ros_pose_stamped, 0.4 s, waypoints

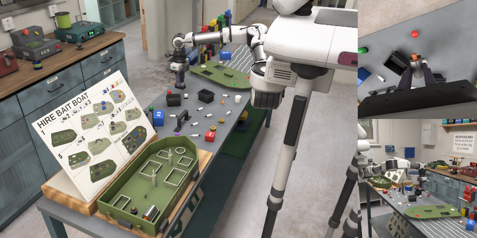R 719 -233 96, 0 -1 -100, -6 -100 1, 27. Base. Camera 76 1023 790, 39 -74 -55, -89 -45 -2
pose: {position: {x: 0.7187, y: -0.2329, z: 0.0962}, orientation: {x: 0.999, y: -0.032, z: -0.002, w: 0.004}}
gripper: {position: 0.0268}
base: {forward: 0.0000, left: 0.0000, turn_left: 0.000}

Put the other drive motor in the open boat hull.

pose: {position: {x: 0.6896, y: -0.0986, z: 0.1373}, orientation: {x: 0.995, y: 0.095, z: -0.002, w: 0.002}}
gripper: {position: 0.0000}
